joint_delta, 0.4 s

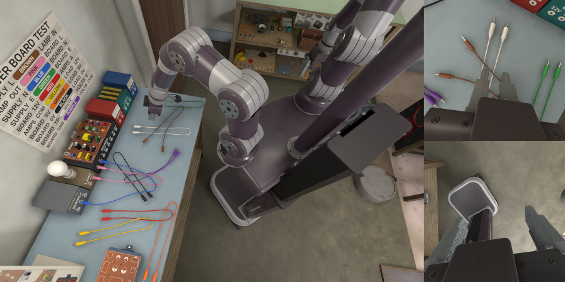R joints 52 -3 13 142 0 28 -31, 189 -354 225, 0 0 -100, -35 -94 0, 94. L joints 15 11 57 83 -50 21 90, 442 353 124, 18 33 -93, 87 -50 -1, 20. Torso joints 760. Base. Camera -104 428 872, 35 -27 -90, -56 -82 4

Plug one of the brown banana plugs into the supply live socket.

R500500500500501500499500 L485481557454496577667505 B500500500
